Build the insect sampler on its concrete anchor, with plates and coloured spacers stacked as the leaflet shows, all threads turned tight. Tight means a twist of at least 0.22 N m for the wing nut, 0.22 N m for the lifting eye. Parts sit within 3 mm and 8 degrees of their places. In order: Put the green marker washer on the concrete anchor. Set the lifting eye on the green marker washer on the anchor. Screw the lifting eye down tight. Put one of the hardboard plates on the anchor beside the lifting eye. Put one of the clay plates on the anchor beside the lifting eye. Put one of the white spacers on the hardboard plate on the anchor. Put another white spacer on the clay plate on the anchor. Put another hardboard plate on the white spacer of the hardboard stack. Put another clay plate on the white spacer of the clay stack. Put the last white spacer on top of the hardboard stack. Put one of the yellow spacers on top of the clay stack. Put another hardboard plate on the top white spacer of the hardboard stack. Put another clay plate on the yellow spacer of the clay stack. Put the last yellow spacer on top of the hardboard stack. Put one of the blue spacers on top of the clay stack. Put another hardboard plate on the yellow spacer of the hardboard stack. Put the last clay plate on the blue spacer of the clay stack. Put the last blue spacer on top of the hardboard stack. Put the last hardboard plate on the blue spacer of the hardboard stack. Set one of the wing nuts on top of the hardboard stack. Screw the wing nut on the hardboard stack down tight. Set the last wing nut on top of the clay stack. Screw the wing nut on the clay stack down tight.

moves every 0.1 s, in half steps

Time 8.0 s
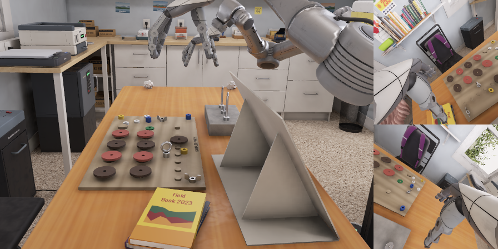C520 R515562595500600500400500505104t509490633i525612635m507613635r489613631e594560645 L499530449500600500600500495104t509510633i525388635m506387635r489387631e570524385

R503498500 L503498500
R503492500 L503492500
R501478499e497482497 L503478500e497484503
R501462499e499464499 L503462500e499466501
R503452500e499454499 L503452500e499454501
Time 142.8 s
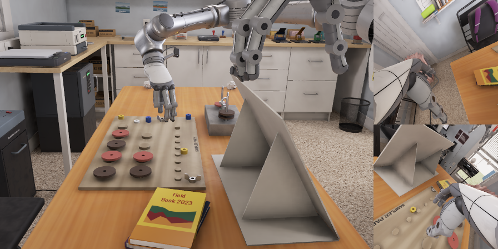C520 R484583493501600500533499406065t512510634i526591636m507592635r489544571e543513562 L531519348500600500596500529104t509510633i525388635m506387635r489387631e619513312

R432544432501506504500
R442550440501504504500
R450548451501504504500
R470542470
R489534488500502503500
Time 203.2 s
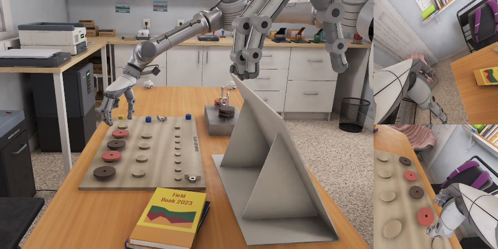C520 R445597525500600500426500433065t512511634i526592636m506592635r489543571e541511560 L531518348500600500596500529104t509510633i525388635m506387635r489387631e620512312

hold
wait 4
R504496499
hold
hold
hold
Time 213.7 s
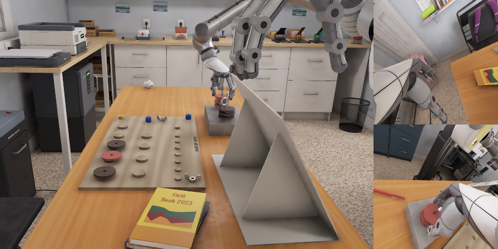C520 R536590584500600500566500425061t512512634i525590635m507590635r489545565e586490599 L531518348500600500596500529104t509510633i525388635m506387635r489387631e619512312

R501460499r500499506
R501434499r500499505
R499414499500502500500t500502500i500498500m500498500r500498504
R478412496500518500500t501506500i500495500m500495500r500499502
R454422494500536500500t501509500i500492500m500492500
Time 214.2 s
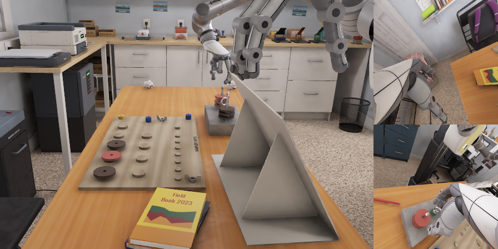C520 R533572583500600501560501420055t513515634i525586635m507587635r489543571e591484599 L531518348500600500596500529104t509510633i525388635m506387635r489387631e619512312

R435450492499550499500t502510500i500490500m500490500
R425474490497558500500t502510500i500489500m500489500
R423490490499560501500t500501500i500499500m500499500
R421494491501560501500t500506499i500497499m500497499r500500499
R423498490501562501500t500499500i500497500m500498500r500500501e471512492
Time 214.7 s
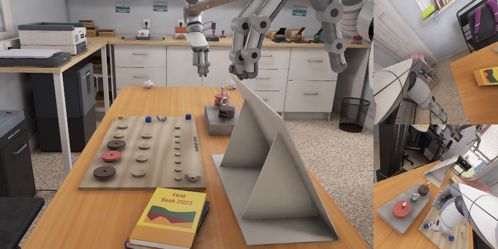C520 R513567581501600500513500401035t514525634i525577635m507577635r489543571e587486598 L531518348500600500596500529104t509510633i525388635m506387635r489387631e619512312

R423500490500562503500t500503500m500495500e473510492
R423504490500560503500t500499500i501500500m500500501r500500501e476512492
R424512491500560503500t500506499i500499499m500498499r500500499e476514492
R421518491500562503500t500500501i500499500m500499500r500500499
R421520491500562503500t500499501i500501501m500499500
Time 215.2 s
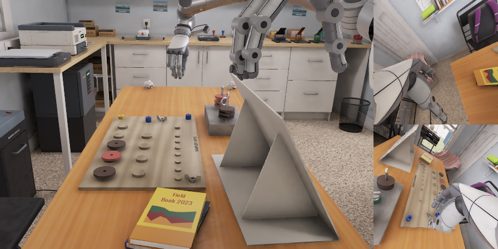C520 R492570579501600500459500409030t515527634i525574635m507574635r489543571e581489596 L531518348500600500596500529104t509510633i525388635m506387635r489387631e620512312

R423526490501560501500t500503500i500498500m500497500r500500499
R423530490503560503500t500502500i500499500m500499500r500500501
R423534490501562504500r500500501
R423534490501562504500t500499500m500501500
R423536490503560503500e450514470
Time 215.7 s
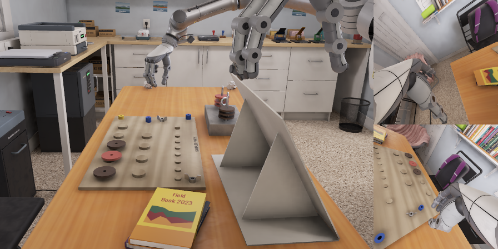C520 R472578577502600499418501443028t515528634i525573635m507573635r489543572e573494592 L531518348500600500596500529104t509510633i525388635m506387635r489387631e620512312

R423536490503560503500m500501500
R421536488503560503500
R423536487503560503500
R421534488504560504500
R421534488503560506500
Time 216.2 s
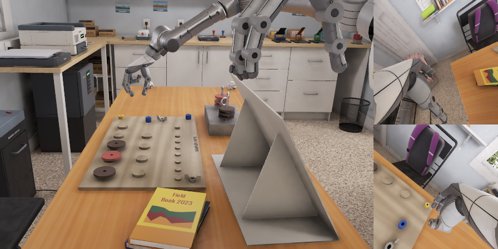C520 R452588574502600499400502494029t515528634i525573635m507573635r489543572e557498580 L531518348500600500596500529104t509510633i525388635m506387635r489387631e620512312

R427538489503554506500
R438542492503546503500e439552428
R461540496503530503500e456548443
R482532498503516503500e475536464
R499520501
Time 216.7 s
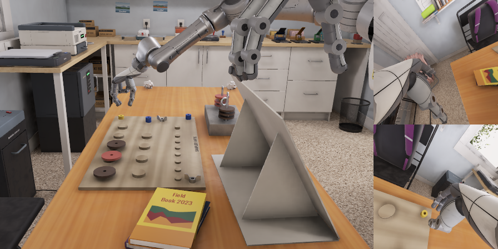C520 R440598573501600499403501523029t515528634i525573635m507573635r489543572e546508567 L531518348500600500596500529104t509510633i525388635m506387635r489387631e620512312

hold
hold
hold
hold
hold
hold
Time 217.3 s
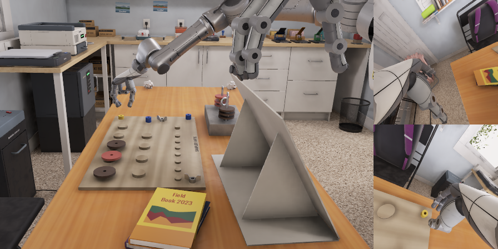C520 R440598573500600500403500523029t515528634i525573635m507573635r489543572e545508566 L531518348500600500596500529104t509510633i525388635m506387635r489387631e620512312

R499506493
R493518490
R491528487
R491532487
R493528490
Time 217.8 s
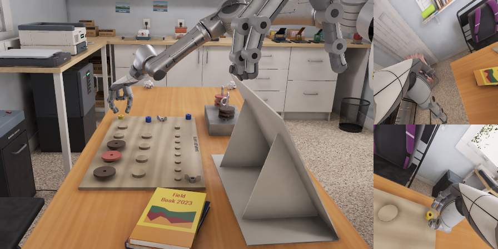C520 R437605571500600500403500523029t515528634i525573635m507573635r489543572e543514562 L531518348500600500596500529104t509510633i525388635m506387635r489387631e620512312

R500522494
R503518497
R504514499
R503510497
hold
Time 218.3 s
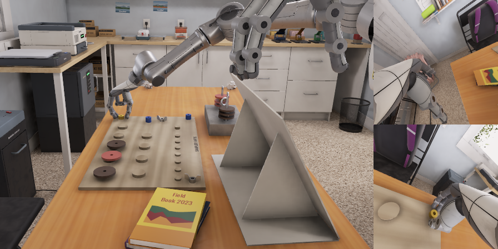C520 R437609570500600500403500523029t515528634i525573635m507573635r489543572e542519559 L531518348500600500596500529104t509510633i525388635m506387635r489387631e620512312

hold
Rt500501500i500499500m500499500
Rt501505500i500495500m500495500
hold
Ri500495500m500495500
Rt501504500i500495500m500495500
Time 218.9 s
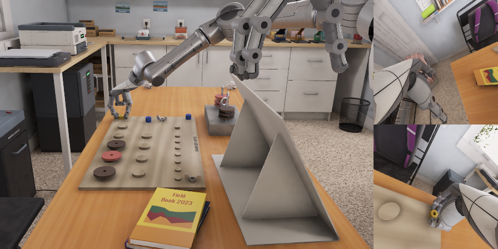C520 R437609570500600500403500523019t515532634i525567635m507568635r489543572e542519559 L531518348500600500596500529104t509510633i525388635m506387635r489387631e620512312

Ri500495500m500495500
Rt501504500i500495500m500495500
Rt500499500i500494500m501500500
Rt500504499i500498499m500499499r500500499
Rt501509497i499498498m500497498r500500497
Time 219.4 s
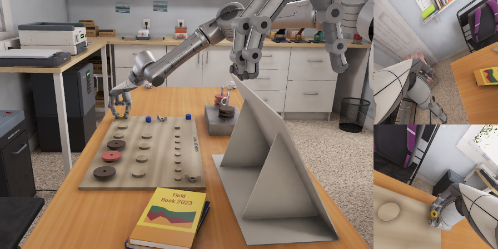C520 R437609570500600500403500523015t515532634i526563636m507565635r489543571e542519559 L531518348500600500596500529104t509510633i525388635m506387635r489387631e620512312

Rt501509498
Rt501507499i499498500r500500497
Rm500497499r500500497
Ri500496499r500500497
Rr500501497
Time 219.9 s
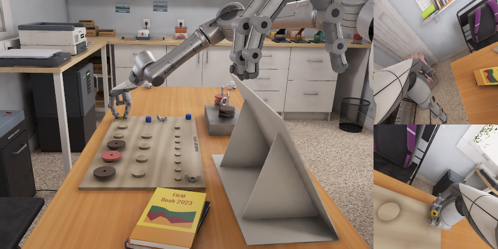C520 R437609570500600500403500523014t516534635i526563636m507565635r489543566e542519559 L531518348500600500596500529104t509510633i525388635m506387635r489387631e620512312

R504496499t501507498
R504486499t501507498r500501498
R504470499t501508498m500496499r500501498
R509448498500498500500t501508498i499496499
R519432496500494500500t500507498r500501498e513444529
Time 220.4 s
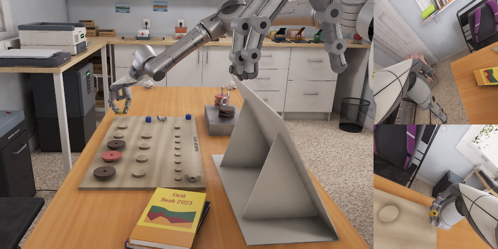C520 R437602570500600500402500522014t516534634i526564636m507565636r489545563e543515562 L531518348500600500596500529104t509510633i525388635m506387635r489387631e620512312

R543430490500482500500t501507498e531426551 Le494502503
R570438482500470500500e550426569
R587446477499462499500e564430572
R590448477497460500500e565440565
R590452477499460499500e563446553
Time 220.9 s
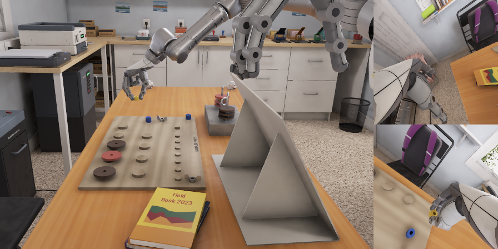C520 R455588566499600501400499493014t516534634i526563636m507565636r489546562e556496579 L531518348500600500596500529104t509510633i525388635m506387635r489387631e620512312

R589452475499460499500e560450545
R589452475497462497500e559450538
R589452475497462497500
R589454475499460499500
R589458475499460499500
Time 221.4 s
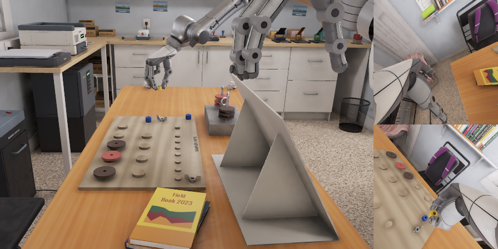C520 R477576561498600501408499460014t516534634i526563636m507565636r489546562e574484591 L531518348500600500596500529104t509510633i525388635m506387635r489387631e619512312

R589460475499460496500
R587464474499460496500
R587466474499460499500
R586472475499460499500
R587476477499460496500
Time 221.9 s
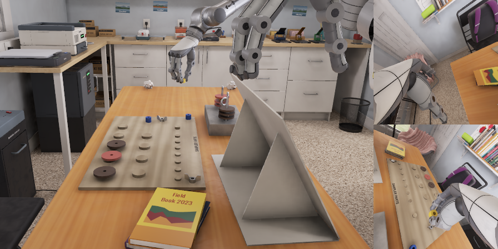C520 R499568555499600501428499431014t516534634i526563636m507565636r489546562e591480598 L531518348500600500596500529104t509510633i525388635m506387635r489387631e619512312

R587480477499460496500
R586484475499460499500
R586486475499460499500
R586490478500460497500
R586494478500462497500
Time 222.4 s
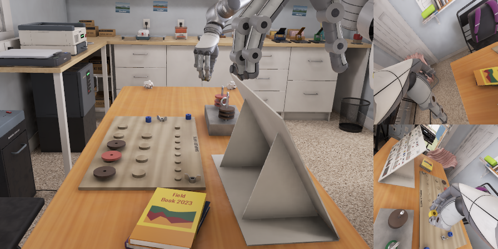C520 R521565549499600501456500410014t516534634i526563636m507565636r489546562e604478601 L531518348500600500596500529104t509510633i525388635m506387635r489387631e619512312

R580496478499464496500
R572498480497468497500e524506505
R552500485499474499500e515508505
R534500490499484499500
R517498495500492497500
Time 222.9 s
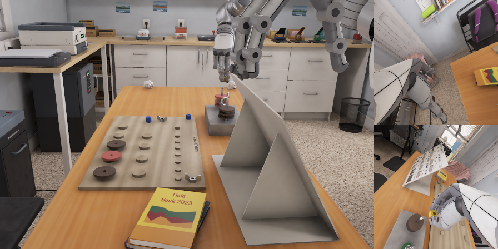C520 R535565546499600500477500403014t516534634i526563636m507565636r489546562e611479603 L531518348500600500596500529104t509510633i525388635m506387635r489387631e619512312

R509498498
hold
hold
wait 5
R500500500
hold
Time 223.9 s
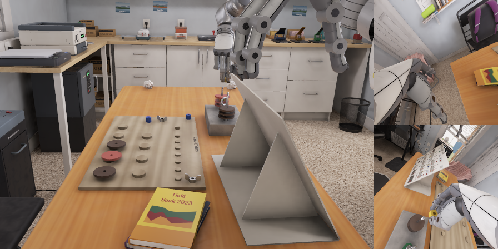C520 R535565546500600500477500403014t516534634i526563636m507565636r489546562e611479603 L531518348500600500596500529104t509510633i525388635m506387635r489387631e619512312

hold
hold
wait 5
R508510500
R514520501
R516524499
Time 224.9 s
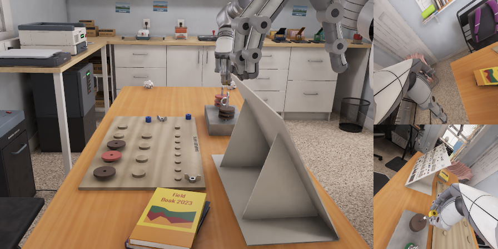C520 R536568546500600500477500403014t516534634i526563636m507565636r489546562e610479603 L531518348500600500596500529104t509510633i525388635m506387635r489387631e619512312

R511524500
R507522499
R504520499
R504516499
R503512500
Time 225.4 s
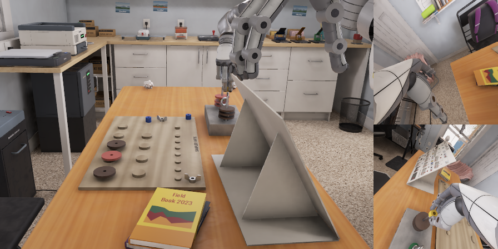C520 R537574546500600500477500403014t516534634i526563636m507565636r489546562e609479603 L531518348500600500596500529104t509510633i525388635m506387635r489387631e619512312

R501508499
R501504499
R503502500
hold
hold
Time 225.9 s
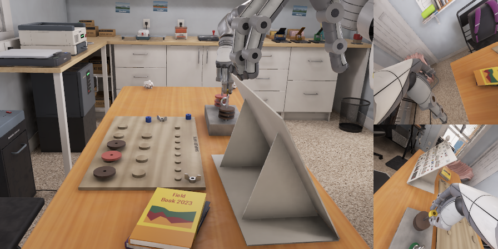C520 R537575546500600500477500403014t516534634i526563636m507565636r489546562e608479602 L531518348500600500596500529104t509510633i525388635m506387635r489387631e619512312

hold
R501506499
R501518499
R501530499
R503540500
R503546500
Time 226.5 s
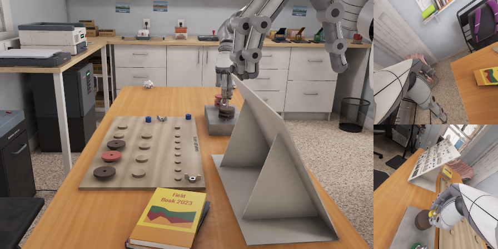C520 R537580546500600500477500403014t516534634i526563636m507565636r489546562e604480602 L531518348500600500596500529104t509510633i525388635m506387635r489387631e619512312

R503546500
R501532499
R503518500t501505499
Rt500502500i500499500m500499500
Rt500499500i500501500m500501500
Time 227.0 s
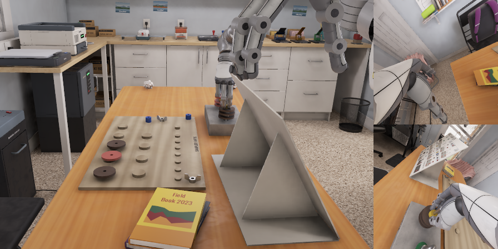C520 R537589546500600500477500403014t516534634i526564636m507565636r489546562e598480601 L531518348500600500596500529104t509510633i525388635m506387635r489387631e619512312

R501498499
Rt500499500i500501500m500501500
Rt500499500i500501500m500501500
Rt500497500i500504500m500504500
Rt499494500i500509500m500508500r500499503
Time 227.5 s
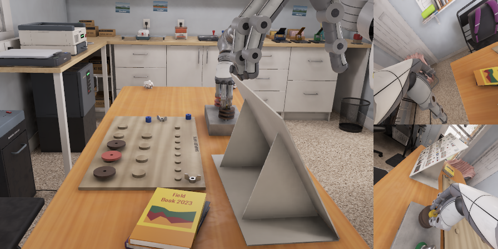C520 R537589546500600500477500403019t515531634i526566636m507567636r489546562e598481601 L531518348500600500596500529104t509510633i525388635m506387635r489387631e619512312

Rt499495500i499508500m500506500r500499505
Rt500498500i499504500r500499506
Rt500501500r500499506
hold
R503496500r500499503
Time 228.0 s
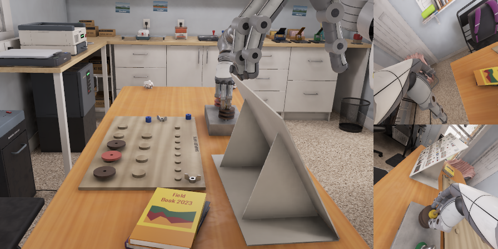C520 R537589546500600500477500403029t515528634i525573636m507573636r489544570e598481601 L531518348500600500596500529104t509510633i525388635m506387635r489387631e619512312

R503482500
R501464499
R501440499
R499422501500498500500
R487418512500490500500
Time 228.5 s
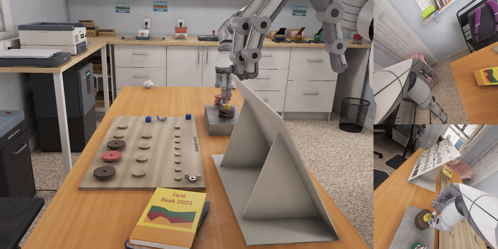C520 R537578546500600500478500402028t515528634i525573636m507573636r489543571e606479602 L531518348500600500596500529104t509510633i525388635m506387635r489387631e619512312

R469428523500480500500
R452452533500472500500
R442478540499466499500
R439494543499464499500
R440502544501464499500
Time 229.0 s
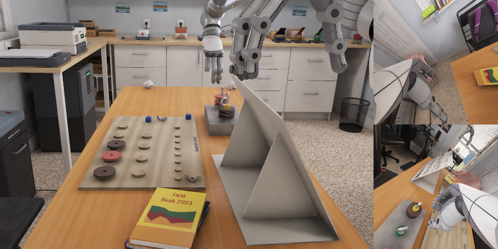C520 R525567555500600499503499400028t515528634i525573636m507573636r489543571e596479599 L531518348500600500596500529104t509510633i525388635m506387635r489387631e619512312

R442514543501464499500
R442528543500464500500e397510456
R443550542501464501500
R445564540503466500500
R449578539503468500500
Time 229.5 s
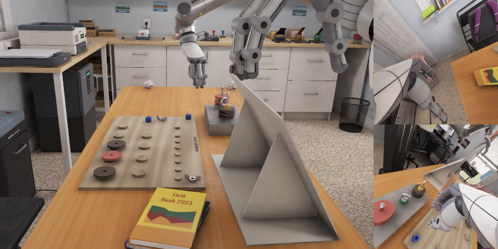C520 R510577566500600499534499406028t515528634i525573636m507573636r489543571e572484589 L531518348500600500596500529104t509510633i525388635m506387635r489387631e619512312

R449580536503468500500
R458578531503474503500e427580453
R469570523503480503500e448584467
R485554514501488501500e467566476
R497538506e481544485
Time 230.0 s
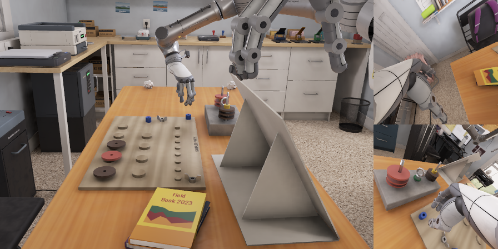C520 R500595573500600499552499415028t515528634i525573636m507573636r489543571e555502579 L531518348500600500596500529104t509510633i525388635m506387635r489387631e619512312

R501518501e495522494
hold
hold
hold
hold
hold
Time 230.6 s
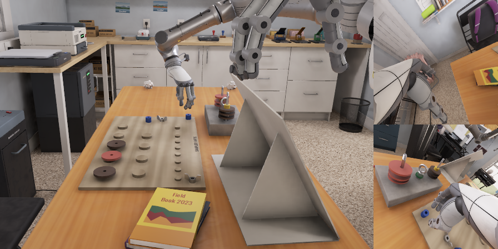C520 R499598573500600499553500415028t515528634i525573636m507573636r489543571e555504579 L531518348500600500596500529104t509510633i525388635m506387635r489387631e620512312

hold
R509508498
R516518496
R519528496
R518530499
R514530498
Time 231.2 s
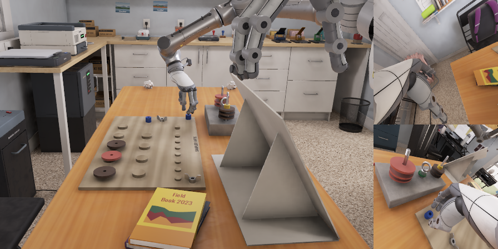C520 R502603573500600499553500415028t515528634i525573636m507573636r489543571e556506580 L531518348500600500596500529104t509510633i525388635m506387635r489387631e620512312

R509524498
R504520499
R501516499
hold
hold
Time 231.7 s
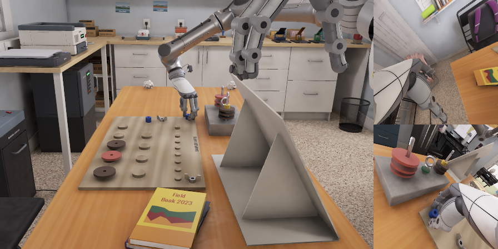C520 R503609573500600499553499415028t515528634i525573636m507573636r489543571e555510579 L531518348500600500596500529104t509510633i525388635m506387635r489387631e620512312

hold
Rt501504500i500496500m500496500
Rt501506500i500494500m500494500
Ri500494500m500494500
Rt501505500i500494500m500494500
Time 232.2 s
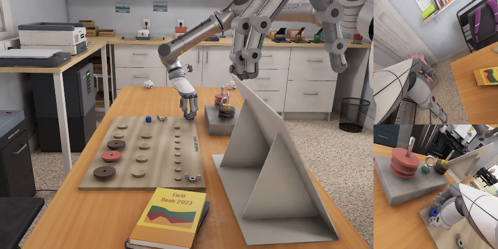C520 R503609573500600499553500415018t516533635i525567636m507567636r489543571e555510579 L531518348500600500596500529104t509510633i525388635m506387635r489387631e620512312

Rt501505500i500494500m500494500
Rt500502499i500498499m499498499
Rt501507498i500497499m499498498r500500499
Rt501509497i499497498m499497498r500500497
Rt501509498i499496499
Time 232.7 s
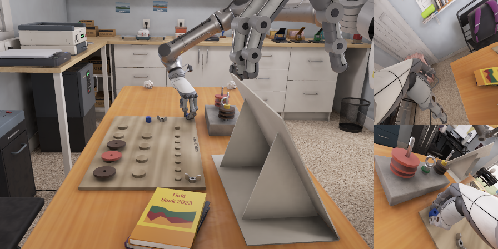C520 R503609573500600499553500415015t516534634i526565636m506566635r489543569e555510579 L531518348500600500596500529104t509510633i525388635m506387635r489387631e620512312

R504498499t501508498m500496499r500500497
Rt501508498r500500497
Rt500508498r500500497
hold
R501490499t500508498i499495498r500501497
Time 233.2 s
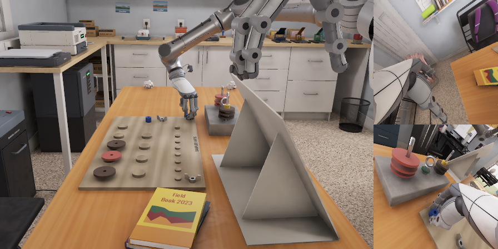C520 R503609573500600499553500415015t516535634i526565636m507565636r489543565e556510579 L531518348500600500596500529104t509510633i525388635m506387635r489387631e620512312

R501478499
R503458500
R506438500t500508498r500501498
R515418502t500508498
R531402507501500499500t500508498r500501499
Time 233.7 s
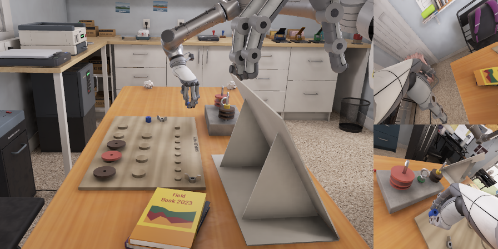C520 R505595574500600500553500415014t516534634i525565635m507565636r489545562e560501583 L531518348500600500596500529104t509510633i525388635m506387635r489387631e620512312

R545396510t500508498e554432535
R551396511t500508498e564434534
R559406514t500508498e567446534
R574418519t500508498
R585440522t500508498
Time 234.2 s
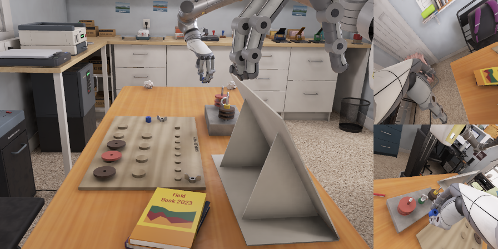C520 R520571578499600501553501415014t516534634i525565635m507565636r489545562e579485594 L531518348500600500596500529104t509510633i525388635m506387635r489387631e619512312

R591462522t500508498
R580482519t500508498
R559496514t500508498
R534500507t499508498
R514500503t499508498
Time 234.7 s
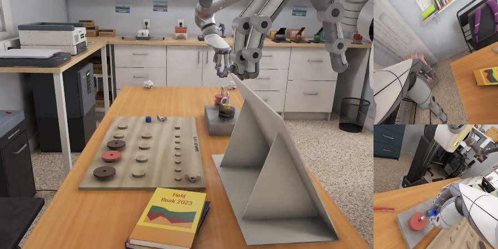C520 R535568582500600500553500415014t516534634i525565635m507565636r489545562e595480599 L531518348500600500596500529104t509510633i525388635m506387635r489387631e619512312

Rt499508498
Rt499508498
Rt499508498
Rt499508498
Rt499508498
Rt499508498
Rt499508498
Rt499508498
Rt499508498
R504504502t499508498
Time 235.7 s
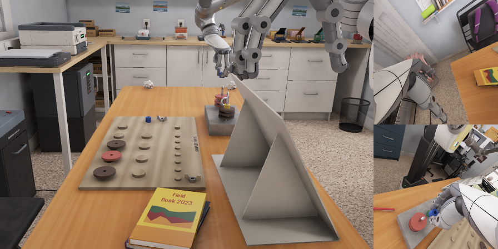C520 R535568582500600500553500415015t516534634i525565635m507565636r489545562e595480599 L531518348500600500596500529104t509510633i525388635m506387635r489387631e619512312

R508516506t499508498
R510522507t499508498
R508522506t499508498
R506522503t499508498
R504520502t499508498
